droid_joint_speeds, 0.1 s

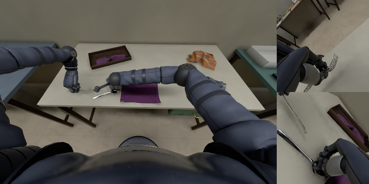R joints 75 -2 -99 84 41 -62 67, 493 178 862, 0 0 -100, 83 55 0, 0, tips 15 43 123, 24 55 125, 6 55 125, -9 41 58, -21 40 52. L joints 100 49 -127 77 -67 99 13, 462 403 903, 0 0 -100, 99 -15 0, 0, tips 14 -39 124, 23 -51 125, 5 -53 125, -10 -43 56, -22 -42 51. Torso joints 704. Base. Head 0 57. Camera 119 0 1402, 54 0 -84, 0 -100 0

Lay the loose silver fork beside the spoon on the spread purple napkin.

[0.01, 0.00, 0.01, 0.01, 0.01, -0.02, 0.00, 1.00, 0.000, 0.000, 0.000, 0.000, 0.000, 0.000, 0.000, 0.000, 0.000, 0.000, 0.000, 0.000, 0.000, 0.000, 0.000, 0.00, 0.00, 0.00, 0.00, 0.00, 0.00, 0.00, 1.00, 0.000, 0.000, 0.000, 0.000, 0.000, 0.000, 0.000, 0.000, 0.000, 0.000, 0.000, 0.000, 0.000, 0.000, 0.000, -0.001, 0.000, 0.000, 0.00, 0.00, 0.00]
